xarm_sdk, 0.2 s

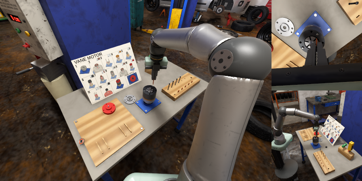R 566 70 199, -1 0 -100, 3 -100 0, 2. Base. Head 2 45. Camera 13 153 645, 70 3 -71, 4 -100 0
arm.set_servo_cartesian([565.9, 70.3, 198.7, -180.0, 0.3, 1.7])
arm.set_gripper_position(15)
base.move(0.0, 0.0, 0.0)
head.move(2.2, 45.2)

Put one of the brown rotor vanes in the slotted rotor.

arm.set_servo_cartesian([561.2, 91.2, 197.3, -179.7, 0.3, 10.3])
arm.set_gripper_position(1)
head.move(2.0, 45.2)
